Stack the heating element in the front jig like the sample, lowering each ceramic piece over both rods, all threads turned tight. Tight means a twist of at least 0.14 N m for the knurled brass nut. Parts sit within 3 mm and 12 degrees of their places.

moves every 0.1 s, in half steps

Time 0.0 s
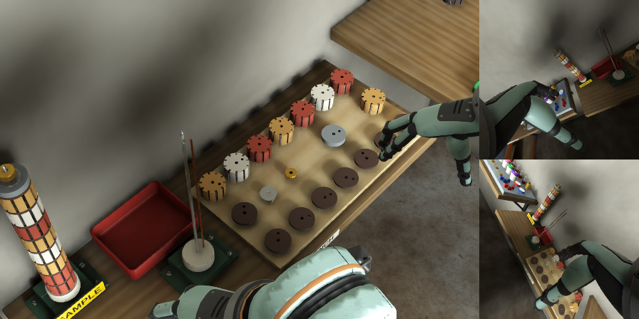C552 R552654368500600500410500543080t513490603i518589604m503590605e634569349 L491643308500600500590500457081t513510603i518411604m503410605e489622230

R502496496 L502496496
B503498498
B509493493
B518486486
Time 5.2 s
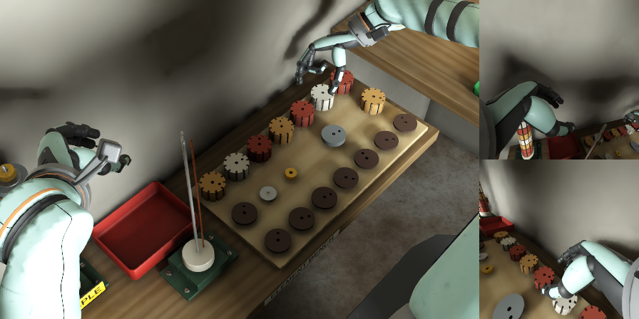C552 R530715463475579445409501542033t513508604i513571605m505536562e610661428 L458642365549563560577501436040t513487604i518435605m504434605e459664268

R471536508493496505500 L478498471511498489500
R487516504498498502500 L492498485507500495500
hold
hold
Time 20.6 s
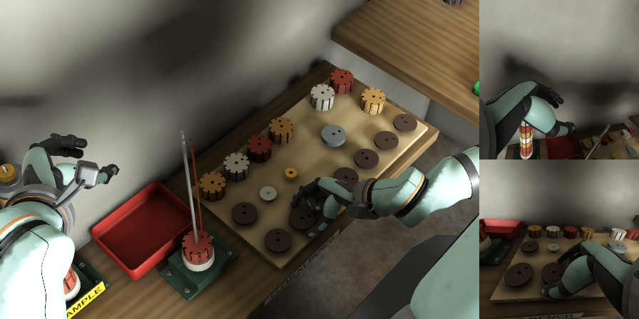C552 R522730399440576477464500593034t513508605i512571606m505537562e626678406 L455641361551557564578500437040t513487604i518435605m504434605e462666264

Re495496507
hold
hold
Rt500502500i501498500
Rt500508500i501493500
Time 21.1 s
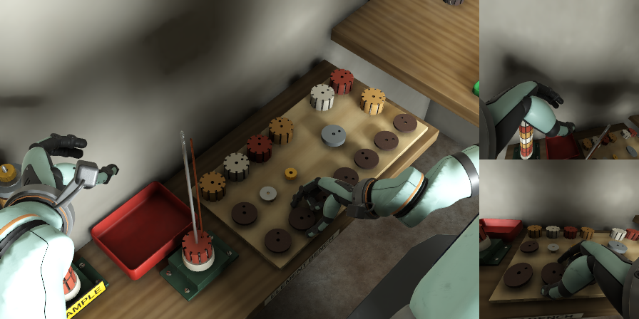C552 R522730399440576477464500593033t513508605i512571606m505537562e626678407 L455641362551557564578500437040t513487604i518435605m504434605e462667264

Rt500501500i500498500
Rt500506500i500495500m500500499
Rt501512498i501489498m500500497
Rt501518497i502483497
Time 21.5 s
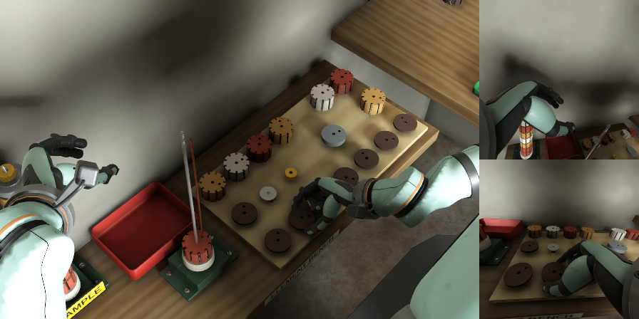C552 R522730399440576477464500593027t513512605i513567606m505537562e626678407 L455641361551557564578500437040t513487604i518435605m504434605e462667264

R500492498m500500497
R500472498t500517497i501483497m500500497
R500446500500498500500t501517497
R494418497500492500500m500500497e498474534
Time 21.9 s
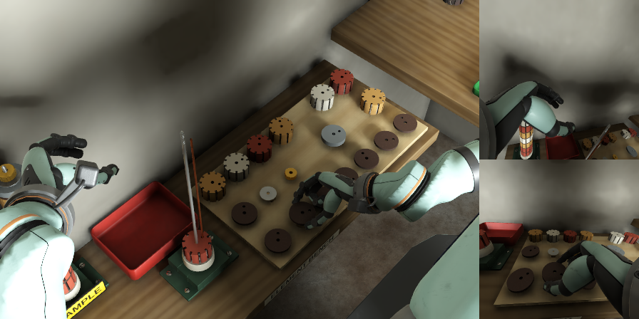C552 R522724399440577477463500593024t512514604i513565605m505537557e626676409 L455641361551557564578500437040t513487604i518435605m504434605e462667264

R485398494500484500500e485462551
R473394490500474500500e472450561
R466396485500466500500i502484497m500500498e461438568
R464398485500464502500e455428569
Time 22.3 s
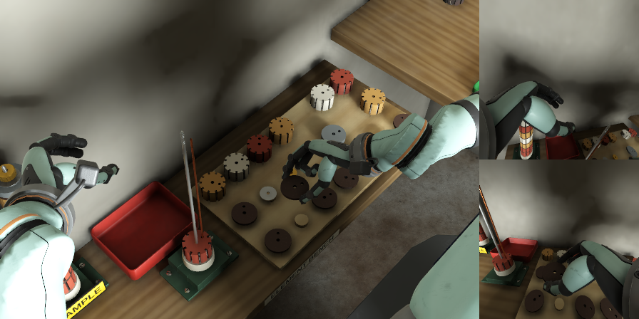C552 R516702397446577466447500585024t512514605i512565605m505537555e621666422 L455641362551557564578500437040t513487604i518435605m504434605e462667264

R462396485500464502500
R462396485500466500500m500501498
R462396485500472500500
R462394483498482502500e443428537
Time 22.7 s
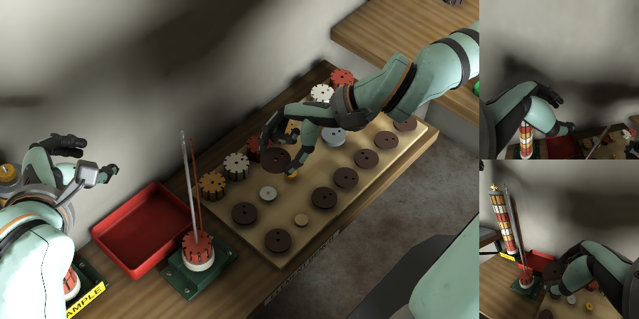C552 R509683394454577455430499571024t512514605i513565605m505537553e609650434 L455641362551557564578500437040t513487604i518435605m504434605e462667264

R462394483498488502500e440430529
R464396483
R464398481500496500500
R458402478500496500500
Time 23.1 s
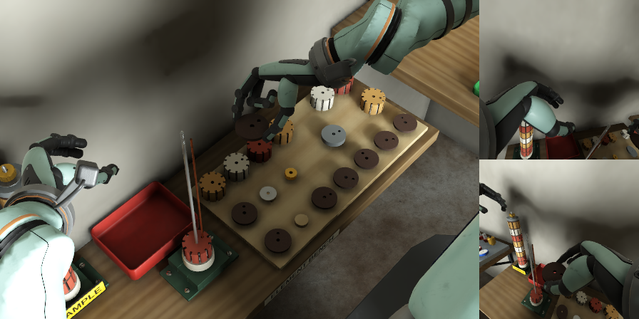C552 R499657389458576451424499565024t512515605i513565605m505538552e596635439 L455641362551557564578500437040t513487604i518435605m504434605e462667264

R449410475
R431444469500498500500
R422480466
R437504472
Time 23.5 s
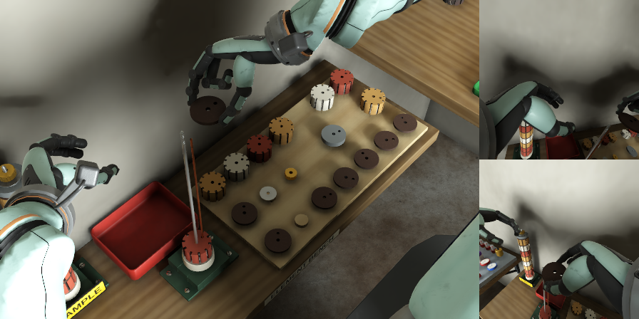C552 R485645383459577450423500563024t512515605i513565605m505538552e577627436 L455641361551557564578500437040t513487604i518435605m504434605e462667264

R462514481500500502500
R485512492
R500502498
hold
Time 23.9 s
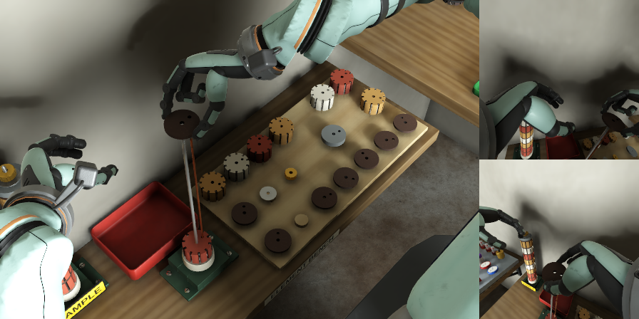C552 R479647380459577450423500563024t512515605i513565605m505538552e572630434 L455641361551557564578500437040t513487604i518435605m504434605e462667264

hold
hold
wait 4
Rt503517497
R504496501
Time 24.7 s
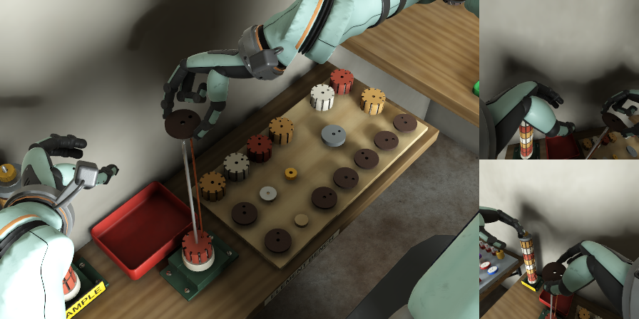C552 R479647380459576450423499563024t513515605i513565605m505538552e572630434 L455641361551557564578500437040t513487604i518435605m504434605e462667264

hold
hold
hold
R504498499500504500500
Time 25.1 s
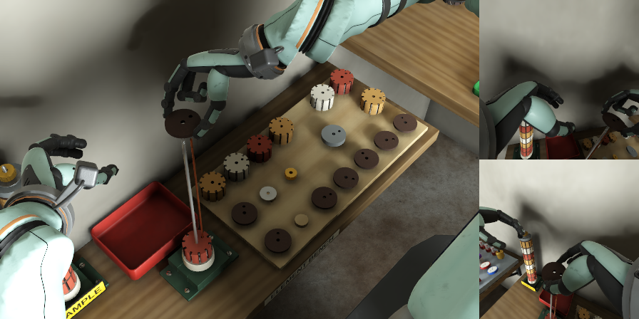C552 R479647381459576450423499563024t514515605i513565605m505538552e572630434 L455641361551557564578500437040t513487604i518435605m504434605e462667264

R502500498502508500500
R501502496504510499500
R501502496504510499500
R502502498
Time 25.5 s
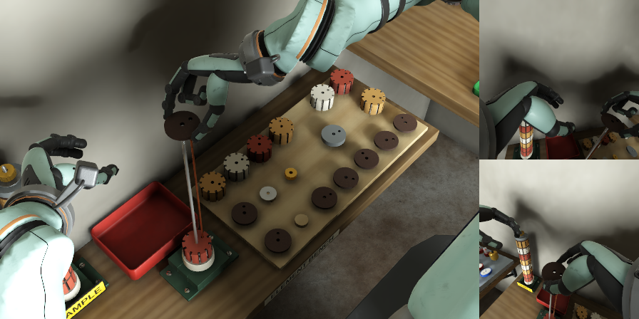C552 R479648380456578454427499568024t514515605i513565605m505538552e570629433 L455641361551557564578500437040t513487604i518435605m504434605e462667264

R504502499500502500500
R504504499t500517497
R502506500
R502506500
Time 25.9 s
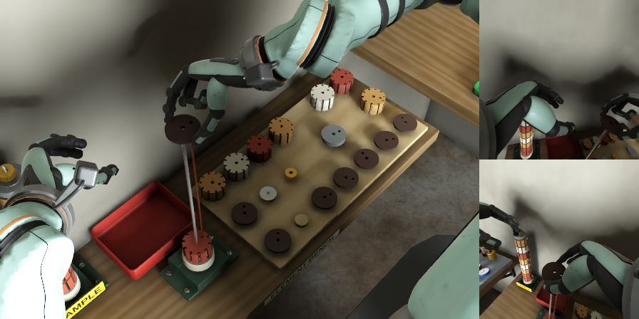C552 R479650380456578455428499569024t514515605i513565605m505538552e570630433 L455641361551557564578500437040t513487604i518435605m504434605e462667264

R502506500
R504504499
R504500499
hold
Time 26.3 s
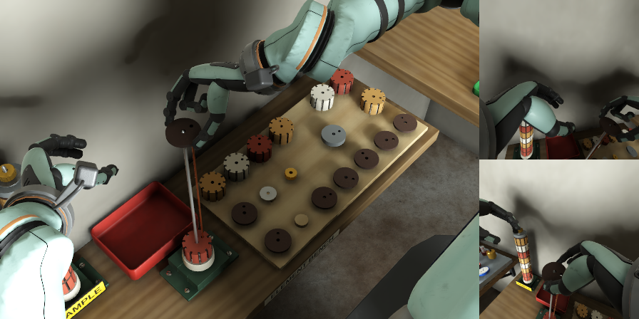C552 R479651380456578455428499569024t513515605i513565605m505538552e570632433 L455641361551557564578500437040t513487604i518435605m504434605e462667264

R502498500
hold
R504504501
R504518501
R502530500
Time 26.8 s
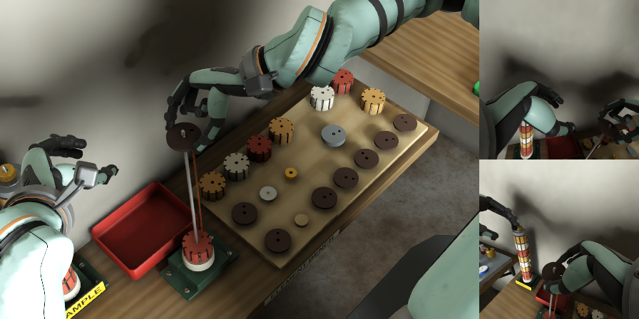C552 R479654380456578455428499569024t513515605i513565605m505538552e570633433 L455641361551557564578500437040t513487604i518435605m504434605e462667264

R502536498
R502550498e507532493
R502578500e513548490
R504598501e518564484
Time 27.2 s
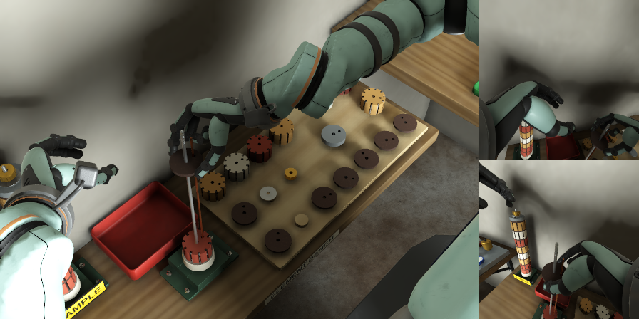C552 R479669380456578455428499569024t513515605i513565605m505538552e572641431 L455641361551557564578500437040t513487604i518435605m504434605e462667264

R504604501e519566480
R502602500e519562476
R502602500e517558474
R504604501e516554472
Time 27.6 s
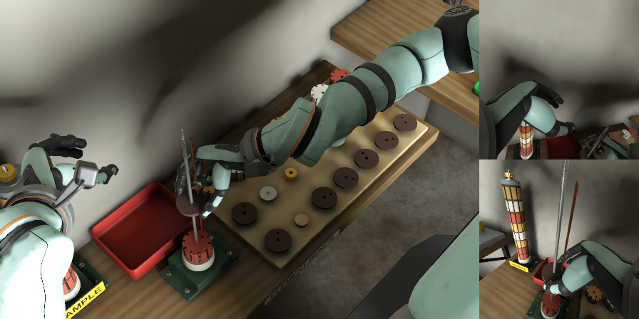C552 R479693380456578455428499569024t513515605i513565605m505538552e577655426 L455641361551557564578500437040t513487604i518435605m504434605e462666264

R504604501e514552472
R502594500e510546471
R502580500e506538472
R504558501e503526478
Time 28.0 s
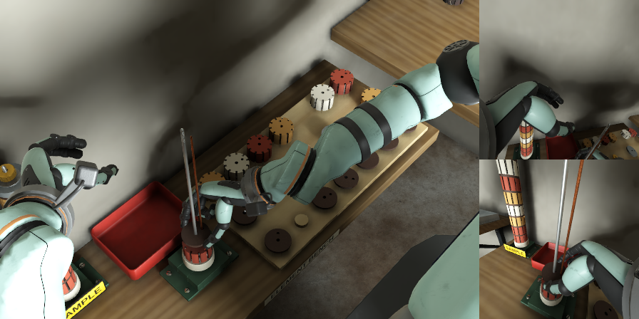C552 R479713380456578455428499569024t513514605i513565605m505538552e579666420 L455641361551557564578500437040t513487604i518435605m504434605e462666264

R504532501e502516486
R502514502e499508494
Re498502498
hold
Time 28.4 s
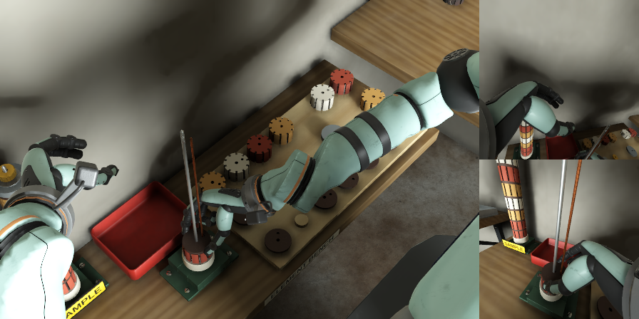C552 R479717380456578455428499569024t514514605i513565605m505538552e579668418 L455641361551557564578500437040t513487604i518435605m504434605e462667264

hold
hold
R502498500e507516489
Re525546465
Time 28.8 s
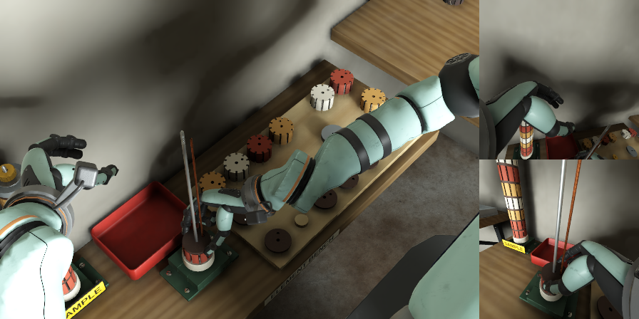C552 R479717380456578455428499569024t514514605i513565605m505538552e580669417 L455641361551557564578500437040t513487604i518435605m504434605e462667264

Re533564444
Re533566430
Re529564419
Re522558410
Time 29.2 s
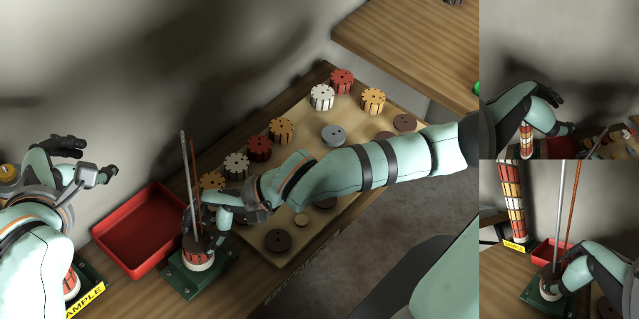C552 R479717380456578455428499569024t514514605i513565605m505538552e587683403 L455641361551557564578500437040t513487604i518435605m504434605e462667264

Re514550405
Re506534424
hold
hold
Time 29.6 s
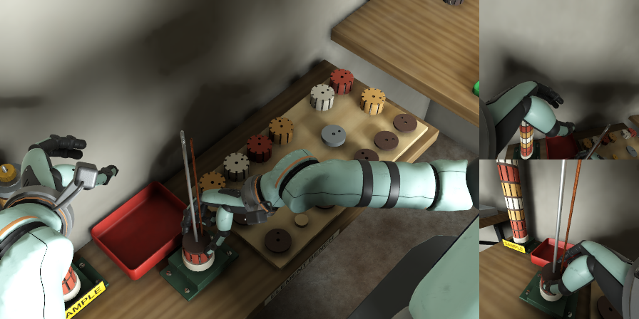C552 R479717380456578455428499569024t514514605i513565605m505538552e589690388 L455641361551557564578500437040t513487604i518435605m504434605e462667264

Rt499517496
hold
Rt499513498i501488498
Rt500504500i500496500
R502500502t500499500i500501500e499496510
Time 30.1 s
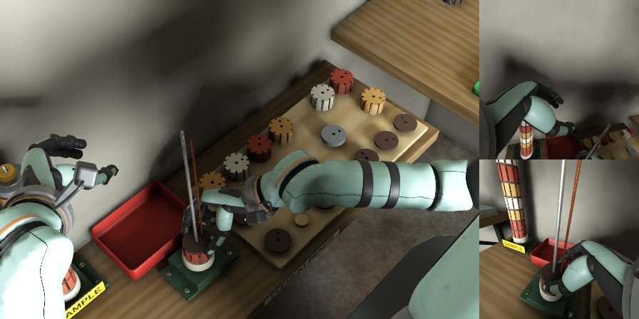C552 R479717380456578455428499569025t514513605i513565606m505538552e589691388 L455641361551557564578500437040t513487604i518435605m504434605e462667264

Rt500499500i500501500e499496510
R506496503t500499500i500502500
R520492517t500498500i500503500
R534490535t499494500i500506500m500500502
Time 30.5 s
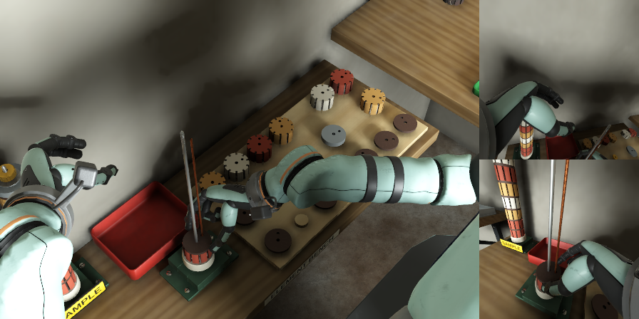C552 R480717382456578455428499569029t514511605i513567606m505538552e591690390 L455641361551557564578500437040t513487604i518435605m504434605e462667264

R547490556500498500500m500499505
R553492575500494500500t499496500i500503500m500498506e549472571
R547498589500490500500t499499500m500499506e543454586
R540504598498486500500m500500505
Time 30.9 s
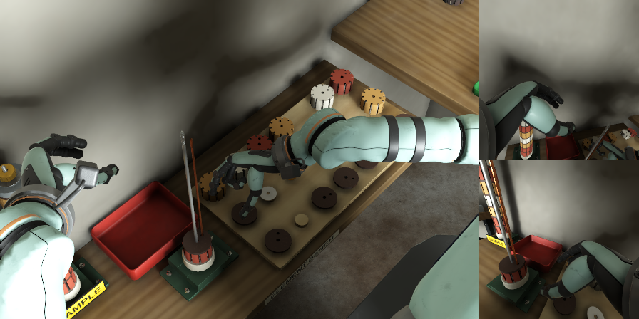C552 R492716400459578453424499565035t513506605i513572606m505536559e601684404 L455641361551557564578500437040t513487604i518435605m504434605e462667264

R539508602498486500500
R537508602498486502500
R538506600498484500500m500500501
R539506602498486500500e501440553
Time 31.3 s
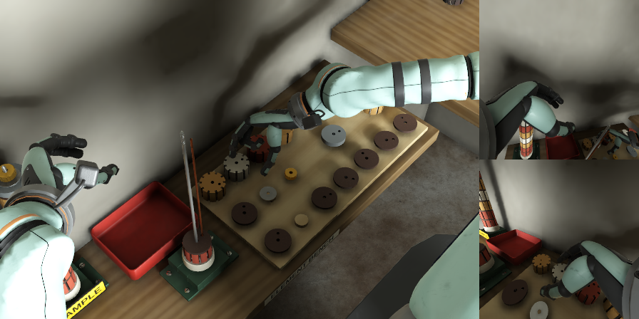C552 R499718420464577448418500557035t513506605i513572606m505537562e606668422 L455641362551557564578500437040t513487604i518435605m504434605e462667264

R537506602500488500500e495472524
R533506591500488500500
R526504566498490502500
R517500541500492502500
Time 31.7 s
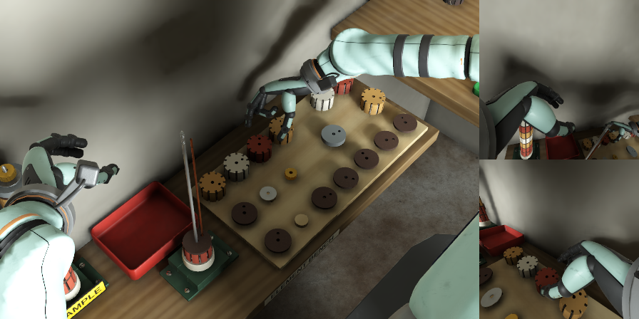C552 R507720441468576444413500549035t513506605i513572606m505536562e604665425 L455641362551557564578500437040t513487604i518435605m504434605e462667264

R508498517
hold
hold
hold
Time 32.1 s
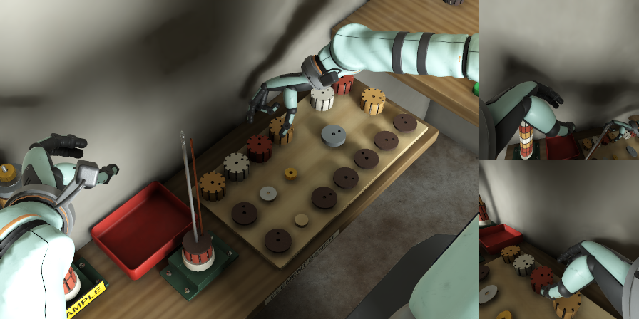C552 R507720443469577444412499548035t513506605i513572606m505536562e603665425 L455641362551557564578500437040t513487604i518435605m504434605e462667264

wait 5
R500498498
hold
hold
hold
R494500487
R487506476
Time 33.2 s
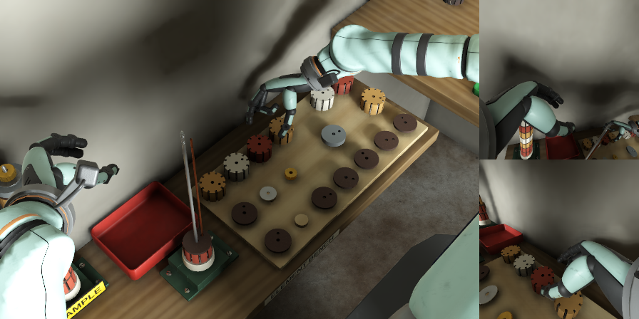C552 R506721442469577444412499548035t513506605i513572606m505536562e603666424 L455641362551557564578500437040t513487604i518435605m504434605e462667264

R485518474
R489528478
R495526489
R501518494
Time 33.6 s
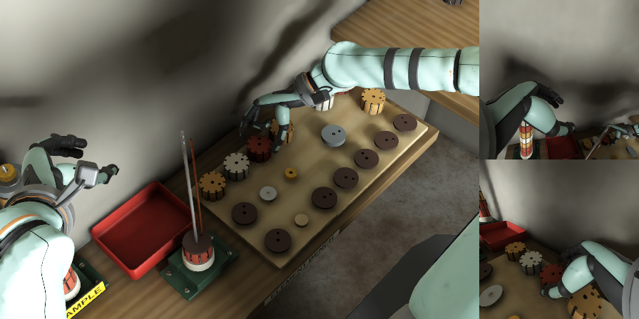C552 R504726438469577444412499548035t513506605i513572606m505536562e600669422 L455641362551557564578500437040t513487604i518435605m504434605e462667264

R502510498
hold
hold
hold
Rt500504500i500495500
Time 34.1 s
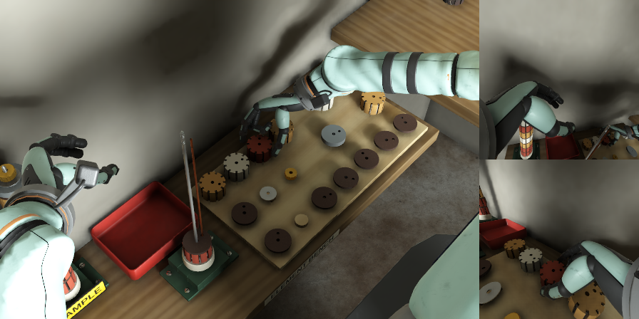C552 R504728438469577444412499548035t513507605i513572606m505536562e599670421 L455641362551557564578500437040t513487604i518435605m504434605e462667264

Rt500509500i500489500
Rt500510500
Rt500501500i500499500
Rt500505499i500495499m500500498
Rt501512498i501488498m500500497
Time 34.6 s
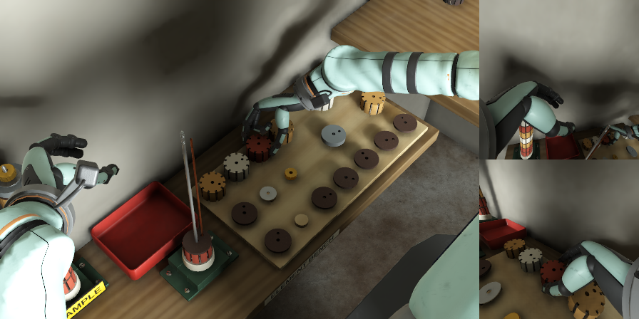C552 R504728438469577444412499548027t513511605i513565605m505536561e599670421 L455641362551557564578500437040t513487604i518435605m504434605e462667264

R502484498t501514498i501486498
R500460498t501518497i502483497m500500497
R497434492500506500500i502482496m500500497
R496414481500518498500
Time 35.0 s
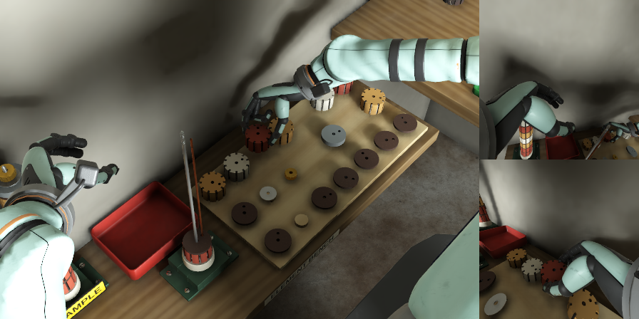C552 R503718437467577446415500552025t512513605i513564605m505537557e603665424 L455641362551557564578500437040t513487604i518435605m504434605e462667264

R494410469498528500500m500500497
R489418458498532502500
R486424454498532502500
R485428458500534500500m500501498
